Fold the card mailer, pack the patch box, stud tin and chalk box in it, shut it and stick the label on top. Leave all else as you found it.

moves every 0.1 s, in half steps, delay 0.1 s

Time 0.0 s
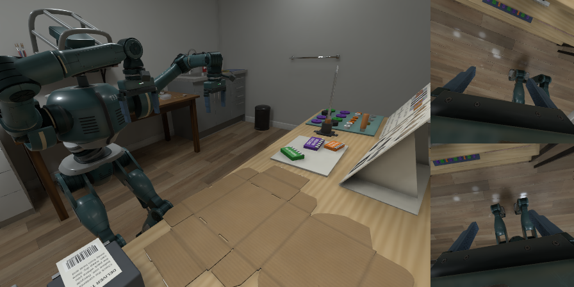C524 R436547423500600500440500420110e384506371 L500561487499600500440499420110e458511550

hold
R500496500 L500496500
R500486500e500486500 L500486500e500486500
R500474500e500472500 L500474500e500472500
R500464500e500462500 L500462500e500462500
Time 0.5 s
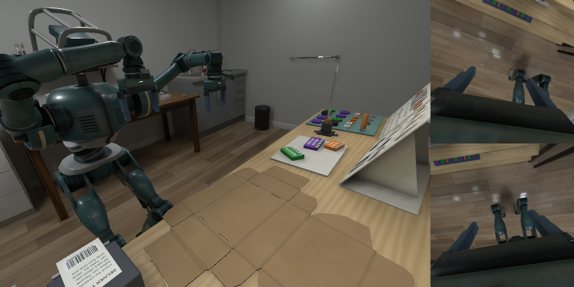C524 R436545423500600500440500420110e384505372 L500559487499600500440499420110e458509550

R500454500e500458502 L500454500e500458498
R500448500e500456502 L500448500e500456498
R498450500e500456502 L500450500e500456498
R500456500e500458500 L500456500e500456500
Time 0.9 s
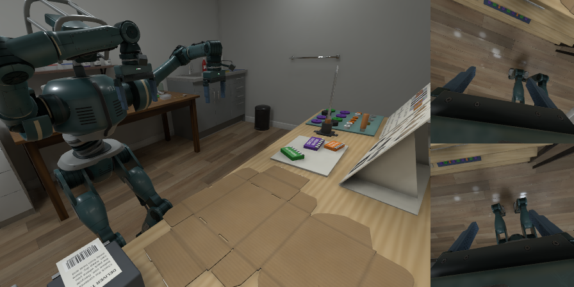C524 R436534423500600500440500420110e384496372 L500549487499600500440499420110e458501550

R500460500e500458500 L500460500e500458500
R500460500e500458500 L500460500e500458500
R500460500e500458500 L500460500e500458500
R500460500e500458500 L500460500e500458500
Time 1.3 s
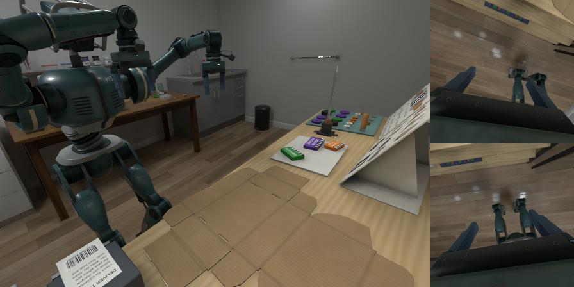C524 R436525423500600500440500420110e384486372 L500540487499600500440499420110e458491550

R500460500e500458500 L500460500e500460500
R500458500e500460500 L500458500e500460500
R500462500e500462500 L500462500e500460500
R500462500e500462500 L500462500e500460500
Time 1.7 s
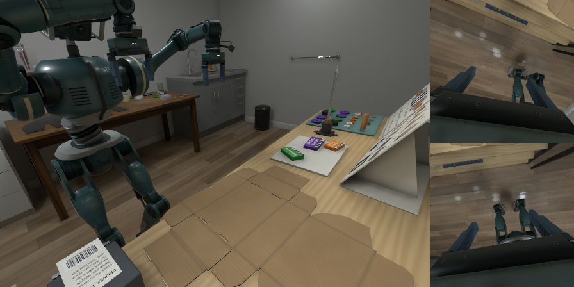C524 R436516423500600500440500420110e384477372 L500531487499600500440499420110e458482550

R500462500e500462500 L500462500e500462500
R500466500e500462500 L500464500e500464502
R500476500e501466498 L500476500e503468503
R500486500e501480498 L500488500e502480501
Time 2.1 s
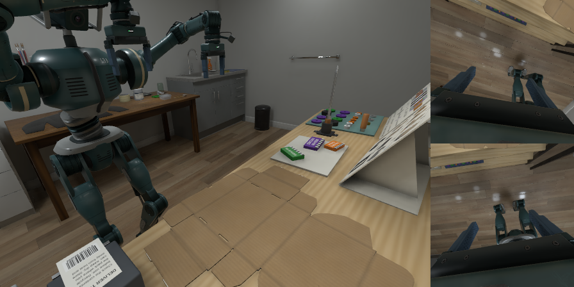C524 R436509423500600500440500420110e384469372 L500523487499600500440499420110e458474550

hold
hold
hold
hold
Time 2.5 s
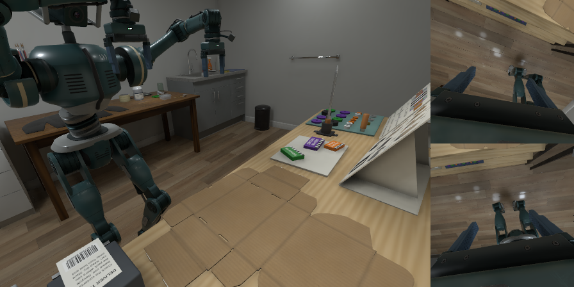C524 R436508423500600500440500420110e384467371 L500522487499600500440499420110e458472550

R500500500
B504502499
B512506497
B523511494
B535517491
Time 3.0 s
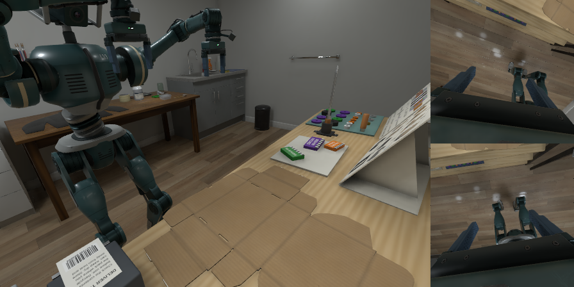C524 R437508423500600500440500420110e386467371 L501522487500600499440499420110e461472549

B544521488
B551524486
B555526485
B558528484
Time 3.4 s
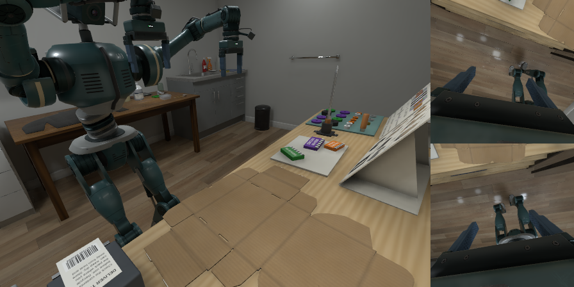C524 R455508416500600500437500422110e402467366 L522522478499600500437499422110e483472542

B558528484
B557527485
B553525486
B546522487
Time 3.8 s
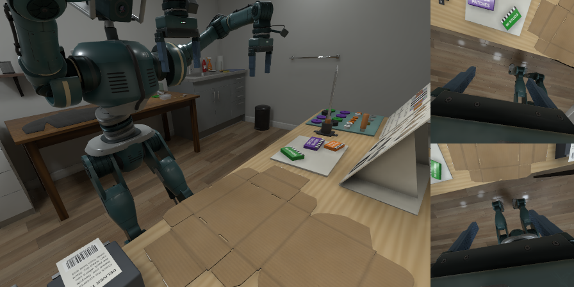C524 R480508406500600500433500425110e424467359 L549522465499600500434499425110e513472531

B537518490
B528514493
B517508495
B506503498
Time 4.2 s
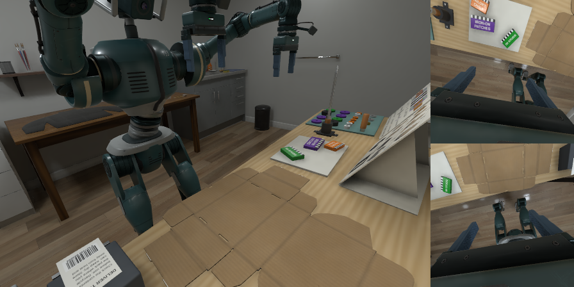C524 R497508398500600500431500428110e439467353 L568522455499600500431499427110e534472522

hold
hold
hold
hold
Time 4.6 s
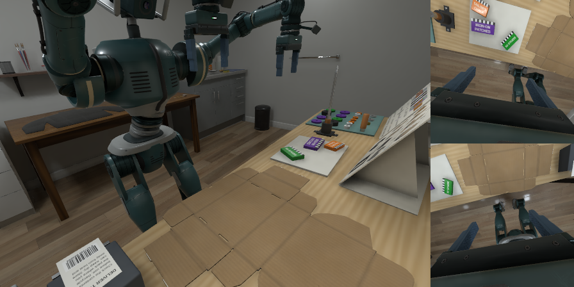C524 R498508398500600500431500428110e440467353 L569522454499600500431499427110e535472521

hold
hold
hold
Le493488498
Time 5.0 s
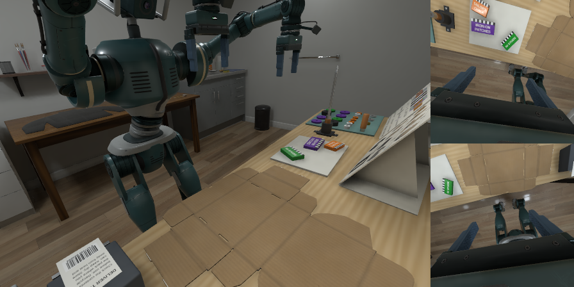C524 R498508398500600500431500428110e440467353 L569522454499600500431499427110e536472521

Le488478495
R500500500500500500460 L500498500500500500460e486474495
R494508501511512503460 L493502506498500499460e488490509
R486520501527528510460 L485506516493500498460e489514531
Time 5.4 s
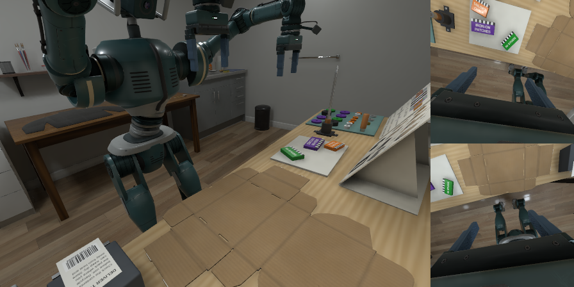C524 R498508398500600501430501428103e440467353 L569522454499600499431499427101e534468520

R482524502538540513460 L482510519489502498460
R483522504541544515460 L480514517485500499460
R485518508541546517460 L479522515484498500460
R488512509544546520460 L480526511482498502460
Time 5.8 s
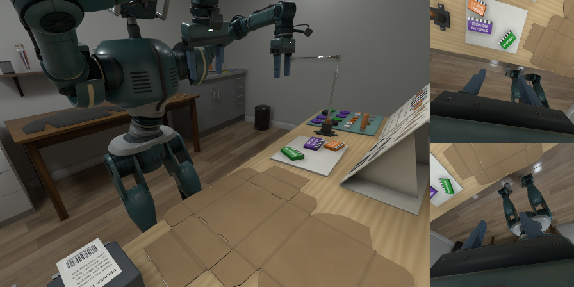C524 R494513399495595529412509454070e436474345 L565525458501600490431493428065e532474529

R492506508545548522460 L481530505481498505460
R498500507545550524460e465536467 L483532496479498507460
R501494506545552526460 L485534489478498510460
R505490503546552528460 L486536483478498512467
